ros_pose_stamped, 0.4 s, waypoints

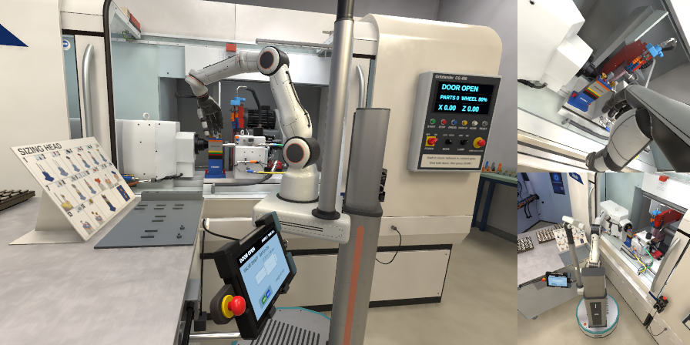R 614 -264 1203, -17 -10 -98, 29 -96 4, 100, tips 21 6 177, 30 127 178, 6 127 178, -18 130 173, -39 134 153. Base. Camera -107 943 1273, 33 -92 -20, -94 -34 4
pose: {position: {x: 0.6142, y: -0.2636, z: 1.2026}, orientation: {x: 0.985, y: 0.143, z: -0.091, w: 0.035}}
gripper: {position: 0.0997}
thumb: {thumb_x: 0.0210, thumb_y: 0.0061, thumb_z: 0.1766}
index: {index_x: 0.0299, index_y: 0.1270, index_z: 0.1782}
middle: {middle_x: 0.0058, middle_y: 0.1271, middle_z: 0.1780}
ring: {ring_x: -0.0175, ring_y: 0.1295, ring_z: 0.1728}
little: {little_x: -0.0393, little_y: 0.1336, little_z: 0.1526}
base: {forward: 0.0000, left: 0.0000, turn_left: 0.000}

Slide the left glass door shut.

pose: {position: {x: 0.6890, y: -0.1851, z: 1.2136}, orientation: {x: 0.919, y: 0.327, z: -0.202, w: 0.091}}
gripper: {position: 0.0651}
thumb: {thumb_x: 0.0213, thumb_y: 0.0239, thumb_z: 0.1767}
index: {index_x: 0.0298, index_y: 0.1080, index_z: 0.1782}
middle: {middle_x: 0.0058, middle_y: 0.1074, middle_z: 0.1780}
ring: {ring_x: -0.0175, ring_y: 0.1099, ring_z: 0.1728}
little: {little_x: -0.0388, little_y: 0.1145, little_z: 0.1550}
base: {forward: 0.0002, left: -0.0002, turn_left: 0.001}
